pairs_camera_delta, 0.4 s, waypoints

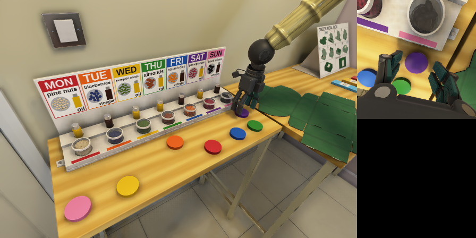R 279 -53 784, -5 79 61, 84 -30 45, 75. Base. Camera 1328, 5 -78 -62

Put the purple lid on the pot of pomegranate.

position x=-1 y=+15 z=+12 rotation rx=+0.3 ry=-0.2 rz=+0.3 grip=-20 | base forward=+0 left=+0 turn_left=+0.0
